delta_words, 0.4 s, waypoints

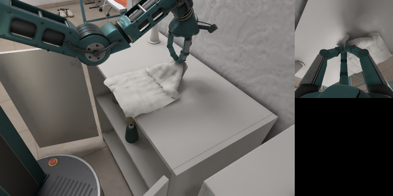R 120 395 656, -1 100 0, -72 -1 -70, 3, tips 0 -9 154, 10 6 155, -8 5 154. Camera 1287, 1 67 74, 100 -1 0

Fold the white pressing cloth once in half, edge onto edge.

R right 20 down 19 away 9 tipaway 0 close 3t500508496i490493495m509495495
